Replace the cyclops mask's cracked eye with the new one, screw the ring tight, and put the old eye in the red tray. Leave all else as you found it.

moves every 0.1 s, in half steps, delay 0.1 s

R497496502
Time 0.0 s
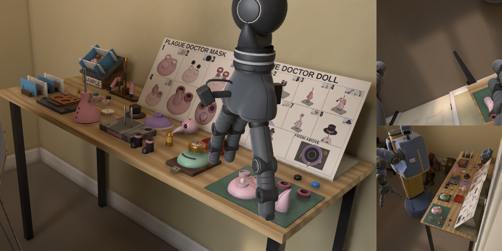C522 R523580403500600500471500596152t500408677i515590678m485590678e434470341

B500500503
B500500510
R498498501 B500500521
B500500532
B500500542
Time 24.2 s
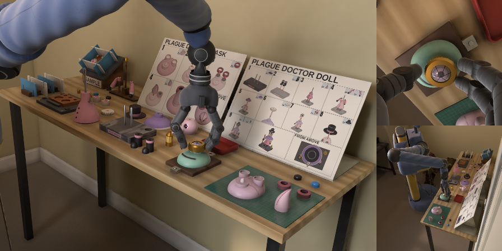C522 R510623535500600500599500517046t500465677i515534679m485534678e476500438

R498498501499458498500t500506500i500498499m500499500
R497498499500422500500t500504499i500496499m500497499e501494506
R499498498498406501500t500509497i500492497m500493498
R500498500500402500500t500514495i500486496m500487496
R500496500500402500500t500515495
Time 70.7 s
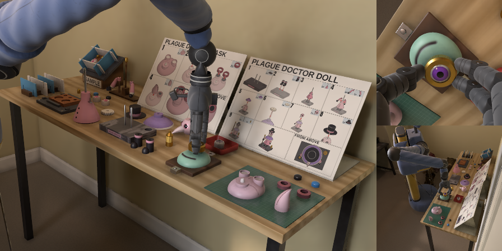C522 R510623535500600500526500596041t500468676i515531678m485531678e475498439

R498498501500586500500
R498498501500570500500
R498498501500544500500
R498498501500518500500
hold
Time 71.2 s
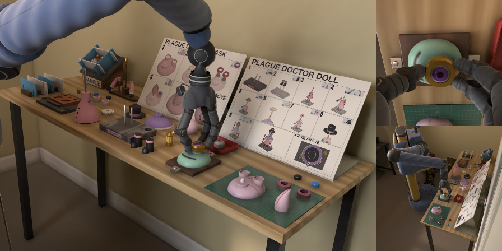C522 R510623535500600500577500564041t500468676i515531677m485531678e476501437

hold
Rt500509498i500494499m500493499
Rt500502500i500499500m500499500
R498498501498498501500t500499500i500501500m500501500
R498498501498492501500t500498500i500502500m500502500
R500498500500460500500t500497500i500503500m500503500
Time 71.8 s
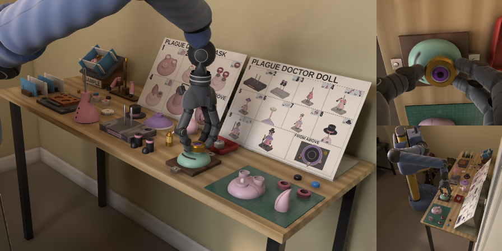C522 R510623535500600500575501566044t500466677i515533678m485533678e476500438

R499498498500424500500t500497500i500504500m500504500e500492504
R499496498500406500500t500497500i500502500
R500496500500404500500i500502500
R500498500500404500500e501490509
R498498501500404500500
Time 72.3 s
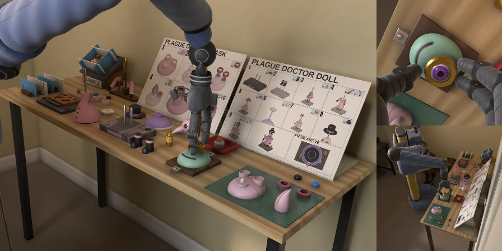C522 R510623535500600500506500600052t500462677i515536678m485537678e475496439

R500498500500404500500
R501496502500404500500
R499496503500404500500e502490511
R499498503500406500500
R499498503500406500500
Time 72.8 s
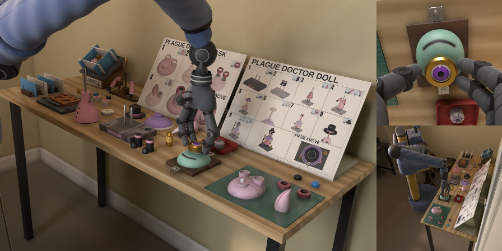C522 R511623535500600500426500568052t500462677i515536678m485537678e474492442

R498498501500404500500
R498496501500404500500e501488513
R499496503500402500500
R499498503500402500500
R498498501500400500500
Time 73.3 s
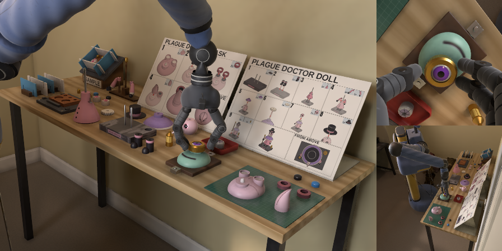C522 R511623535500600500401500485052t500462677i515536678m485537678e473487445

R497496502500400500500e500490512
R497496502500400500500
R497498502500400500500
R497498502500400500500
R497498502500398500500
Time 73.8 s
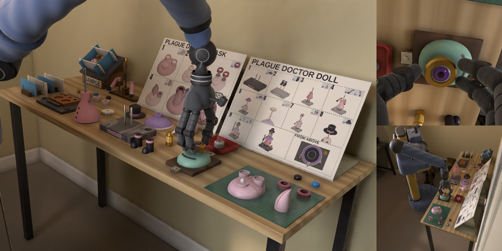C522 R510623536500600499453500412052t500462677i515536678m485537678e472482449

R497496502501400502500e500488512
R497496499501400502500
R497498499500406500500
R497498499500420500500
R496496500500442500500
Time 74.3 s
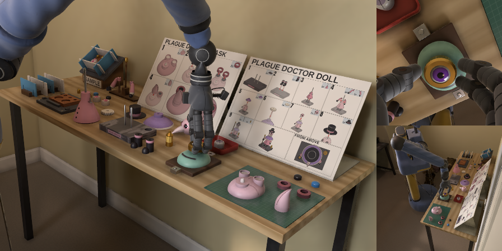C522 R510623536500600500536500407052t500462677i515536678m485537678e470476452

R497496499500470500500
R497498499
Re509512495
R498498501500500500500
hold
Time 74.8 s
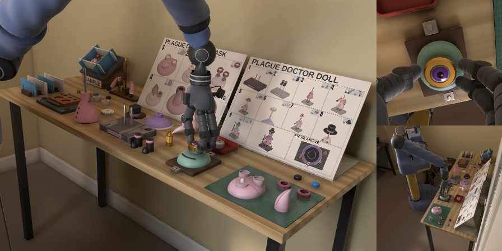C522 R510623536500600500549500413052t500462677i515536678m485537678e470476452

hold
Rt500505500i500495500m500495500
hold
R497498499502502499500t500505500m500495500
R498498501502510499500t500505500i500496500m500495500
R498498501500544500500t500500499i500500501m500499500
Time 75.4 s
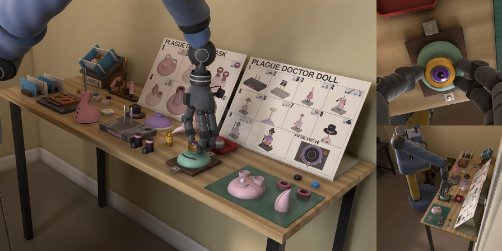C522 R510623536500600500547500412044t500466677i515532678m485533678e470477451

R498498501500578500500t500508498i500495499m500493498
R500498500500596500500t500517495i500488497m500487496
R500498500500600500500t500523492i500482494m500482494
R500496500500602500500i500483495e513528487
R500496500500602500500t500523492i500483495m500482495
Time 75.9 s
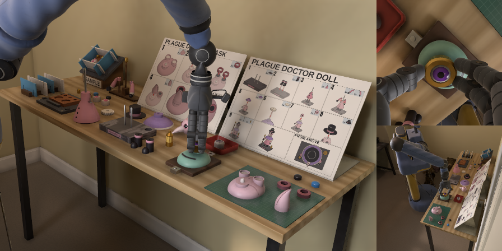C522 R510623536500600500475500403040t500469676i515531678m485531678e471481448

R500496500500600500500
R500496500499600498500
R500496500499600498500
R500496500500600500500e511528487
R499496498500600500500
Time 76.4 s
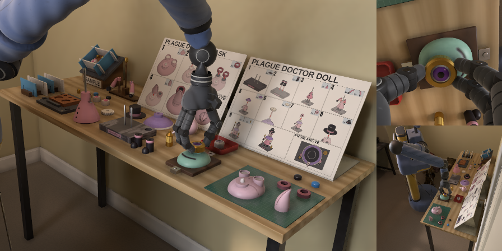C522 R511623535500600500407500462039t500469676i515531678m485531678e473486445

R499496498500602500500
R497496499499600498500
R497496499499598498500
R497496499500596500500e510526489
R497496499500596500500
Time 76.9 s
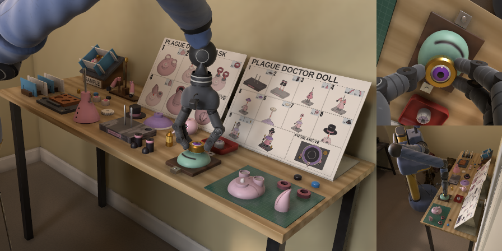C522 R511623535500600500414500550039t500469676i515531678m485531678e474491442

R497496499500596500500
R498496501500596500500
R498496501500596500500
R497496499499596498500e510524494
R498498501499596498500
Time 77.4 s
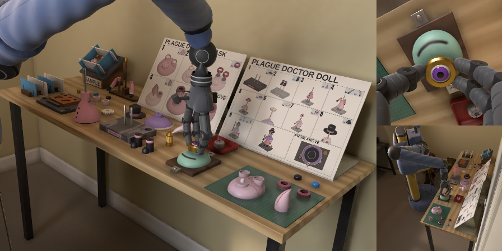C522 R510623535500600500484500599039t500469676i515531678m485531678e475496439

R498498501500596500500
R498496501500596500500
R498496501500590500500
R498498501500578500500
R497498502500558500500e509518499
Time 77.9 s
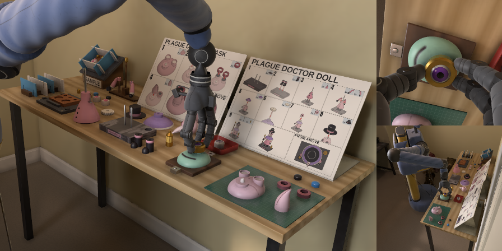C522 R510623535500600501563500578040t500469676i515530678m485531678e476500438

R500496500499532498500
hold
hold
Rt500518495i500489497m500484496
Rt500507498i500496499m500494499
Rt500499500i500501500m500501500
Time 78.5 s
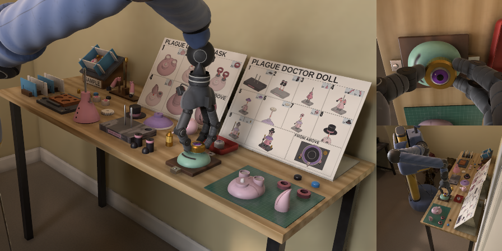C522 R509623536500600500576500565039t500468676i515528677m485532678e476501437

R502496496500502500500t500498500i500502500m500502500
Rt500498500i500502500m500504500
R499494498t500497500i500503500m500505500
R497482499t500489500i500513500m500511500
R497464499t500481500i500524500m500518500
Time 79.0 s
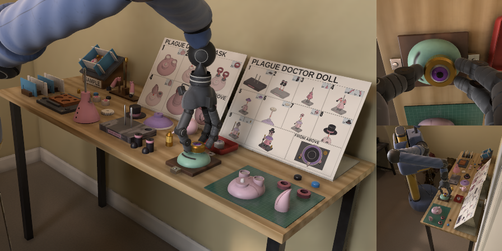C522 R510623535500600500576500564048t500464677i515533678m485536678e476500437

R498444501t500478500i500525500m500521500
R498430501i500516500m500515500
R498428501e472444512
R498434501e468432521
R498446504
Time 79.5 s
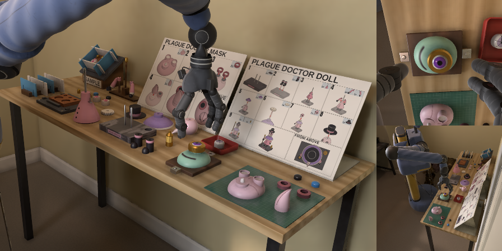C522 R510607535500600500576499564095t500441677i515558678m485558678e468488438

R498460501
R500478500
hold
hold
hold
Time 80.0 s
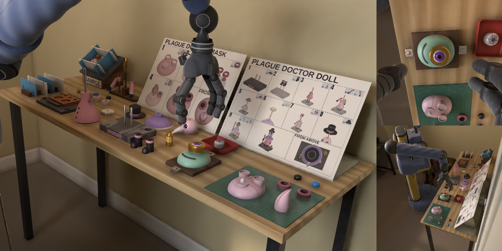C522 R510601535500600500576500565095t500441677i515558678m485558678e466486438

hold
hold
hold
hold
hold
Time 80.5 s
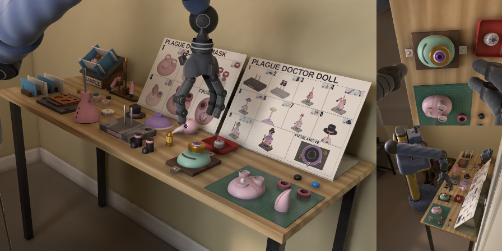C522 R510601535500600500576500564095t500441677i515558678m485558678e466486438

hold
hold
hold
hold
hold
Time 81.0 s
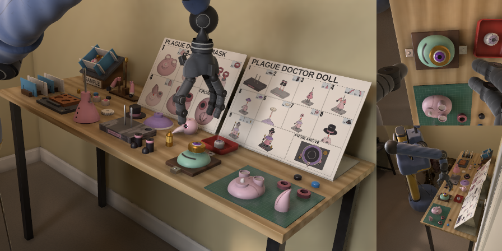C522 R510601535500600500576500564095t500441677i515558678m485558678e466486438

done
